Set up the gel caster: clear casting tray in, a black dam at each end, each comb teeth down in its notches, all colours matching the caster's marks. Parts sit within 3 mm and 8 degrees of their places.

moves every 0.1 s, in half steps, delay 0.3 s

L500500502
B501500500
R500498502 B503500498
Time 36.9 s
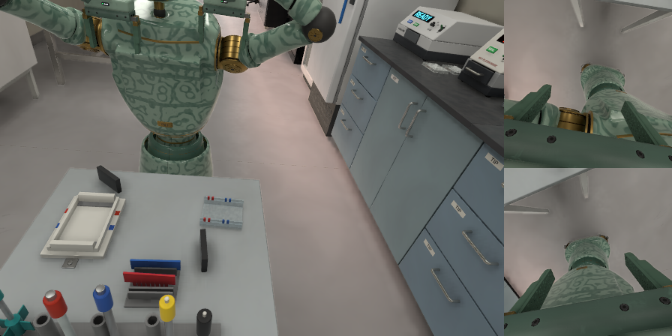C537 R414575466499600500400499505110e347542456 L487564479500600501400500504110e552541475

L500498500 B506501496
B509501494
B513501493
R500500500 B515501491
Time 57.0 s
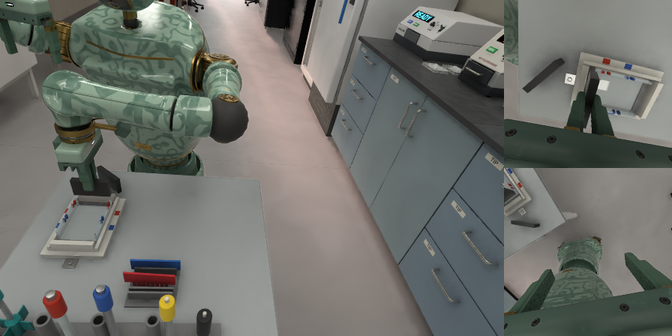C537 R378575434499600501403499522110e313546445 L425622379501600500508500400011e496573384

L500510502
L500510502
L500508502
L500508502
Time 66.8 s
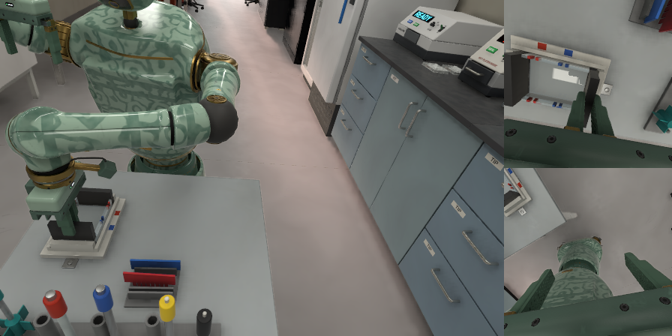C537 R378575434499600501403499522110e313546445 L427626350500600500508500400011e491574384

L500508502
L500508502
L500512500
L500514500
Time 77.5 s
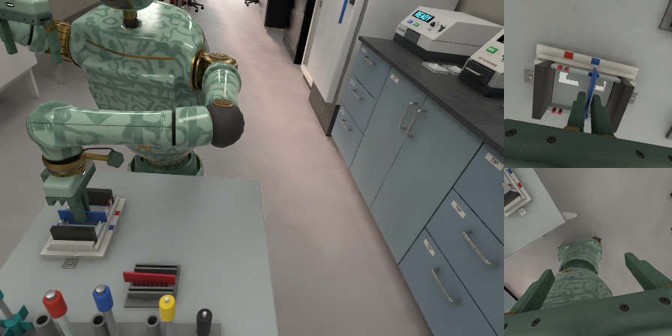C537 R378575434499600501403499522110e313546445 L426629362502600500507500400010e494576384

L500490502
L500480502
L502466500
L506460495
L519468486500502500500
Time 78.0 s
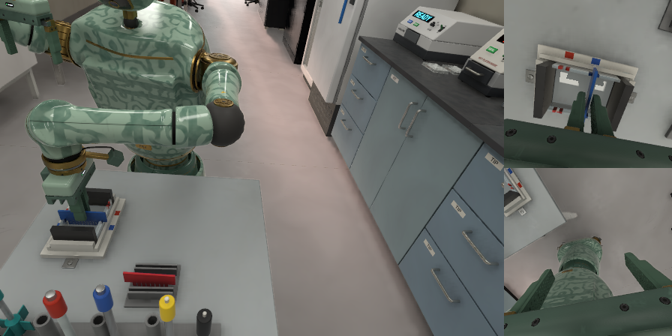C537 R379575434499600501403499522110e313546445 L426627362502600500507500400010e495575384

L535480476500502500505
L560492459
L578496445500502500511
L593498433500504500500
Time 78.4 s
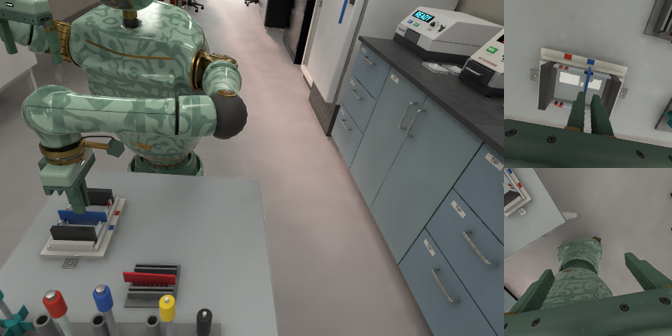C537 R378575434499600501403499522110e313546445 L429621360502600500506500400010e495571385

L599498428500504500500
L600498426
L597500431500502500500
L586502440500504500500
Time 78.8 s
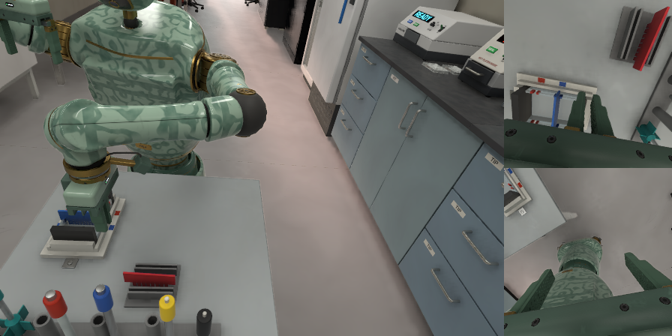C537 R379575434499600501403499522110e313546445 L446620348501600500504500400010e505570387

L569504452
L543508469
L524512481
L509510493
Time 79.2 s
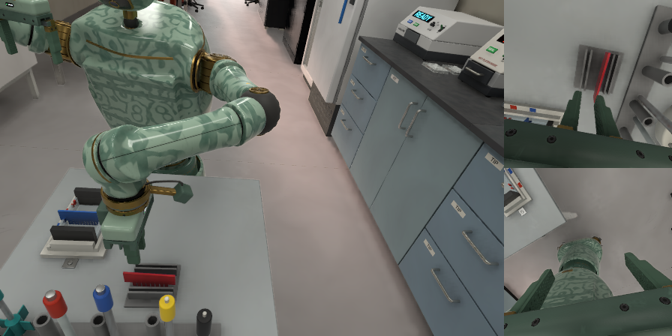C537 R379575434499600501403499522110e313546445 L465621335500600501502501400021e512569389

hold
hold
hold
L500506502
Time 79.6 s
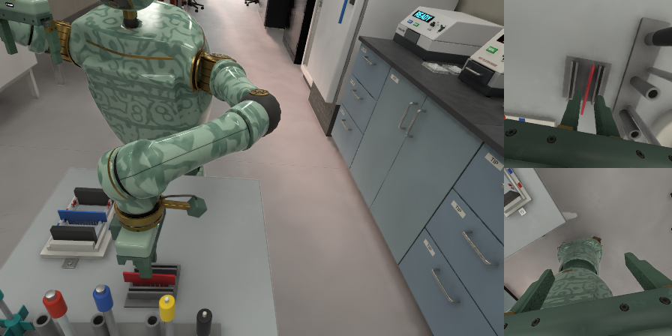C537 R379575433499600501403499522110e313546445 L469623331500600501502501400021e512570389

L500514502
L498522502498500500500
L498528502
L498530502e504526500
L500526502
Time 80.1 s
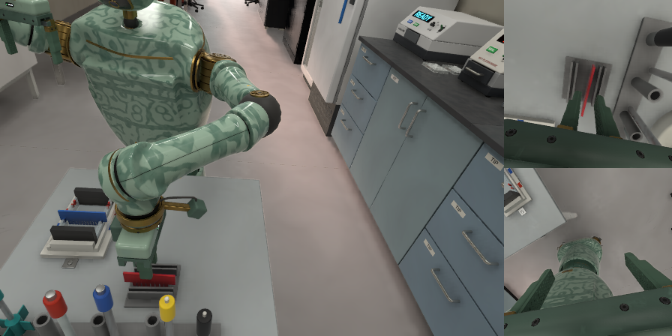C537 R379575434499600501403499522110e313546445 L469624331500600500502500400021e513571389

L500518502
L500510502
hold
hold
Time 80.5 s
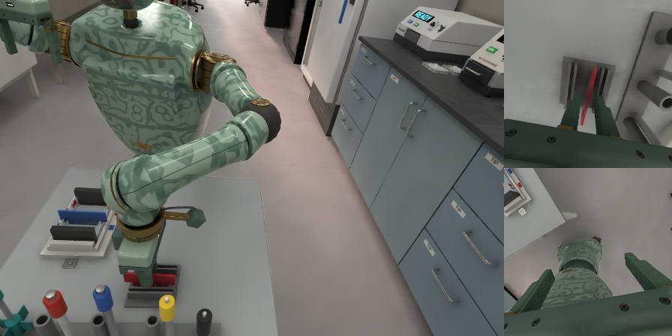C537 R379575434499600501403499522110e313546445 L469630331500600500502500400021e513575389

L500498500500500500479
hold
hold
hold
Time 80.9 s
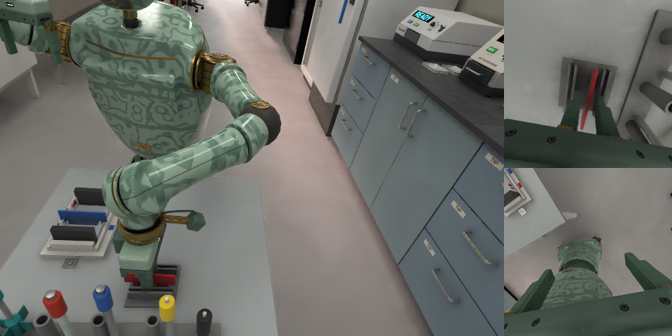C537 R379575434499600501403499522110e313546445 L469632331500600500502500400021e513576389

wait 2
L500492502
L500482502
L500462502
L498444502
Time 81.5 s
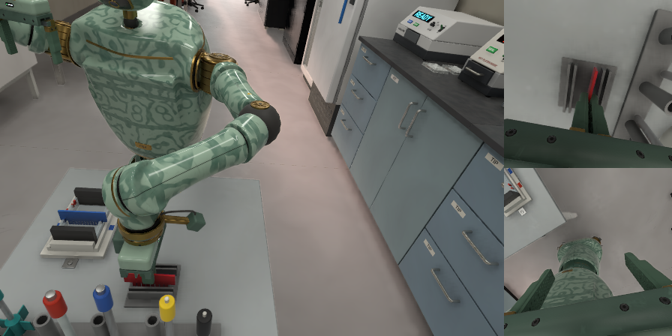C537 R379575434499600501403499522110e313546445 L469632331500600500502500400002e513576388

L491432509
L480430522500498500500
L460444541
L440462559
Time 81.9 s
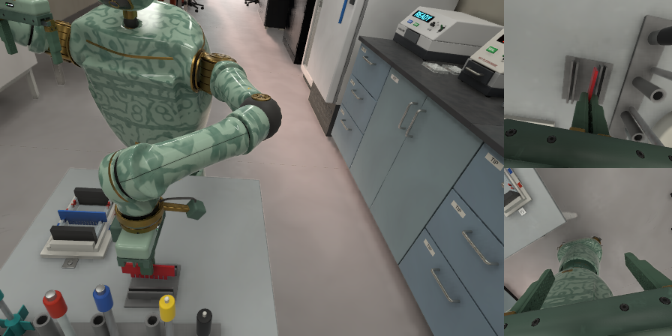C537 R379575434499600501403499522110e313546445 L469623331500600499502499400002e513572389

L424482575502498500500
L415492582502496500500
L409498589
L410500591502498502500
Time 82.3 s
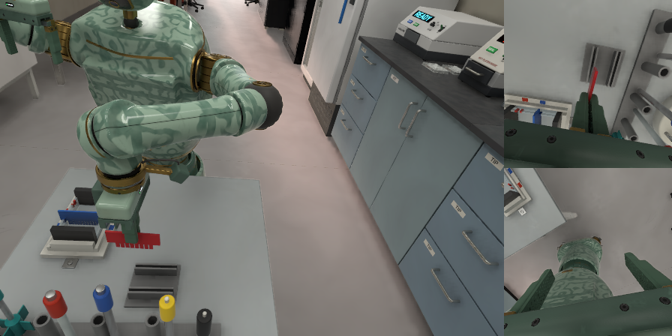C537 R379575434499600501403499522110e313546445 L459613341501600499503499400002e513566389

L409500589502498502500
L415502582502496502500
L430514570
L446528554
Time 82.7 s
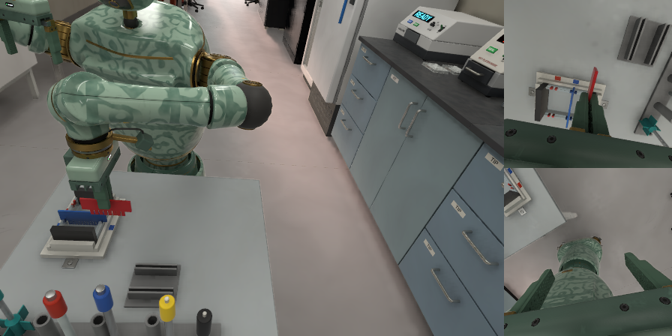C537 R378575434499600501403499522110e313546445 L441612359501600500505500400002e507566388

L466542534
L482546518
L495538507
L500524502
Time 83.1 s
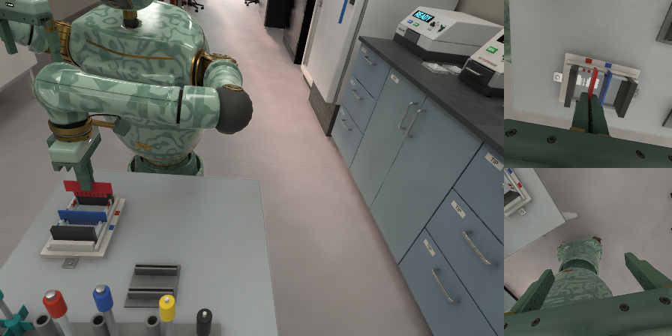C537 R379575434499600501403499522110e313546445 L427617372501600500507500400002e498568385

L500510502
hold
hold
hold
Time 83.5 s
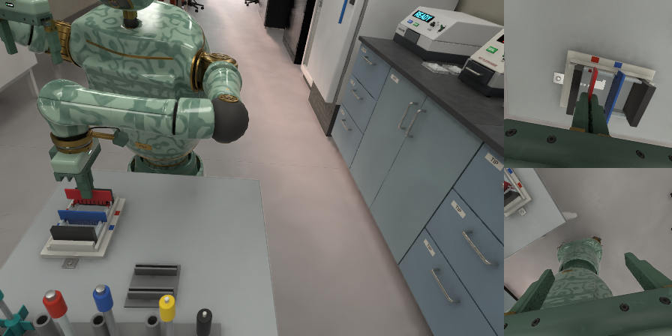C537 R379575434499600501403499522110e313546445 L426624373501600501507501400002e496573384

L502500500e502506500
L502504500e498512498
L502508500498500498500e502508500
L500510502
L500508502
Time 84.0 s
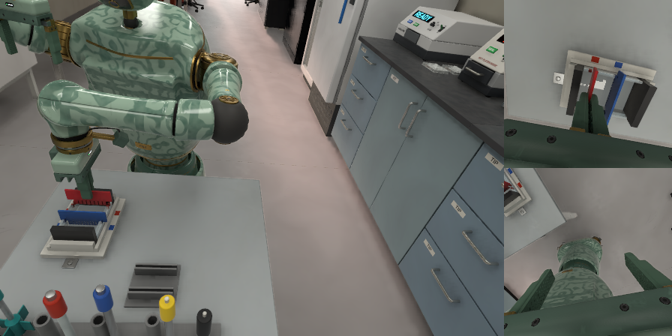C537 R378575434499600501403499522110e313546445 L426624373501600501507501400002e496574384

L500508502
L502508500
L500508500
L500510502
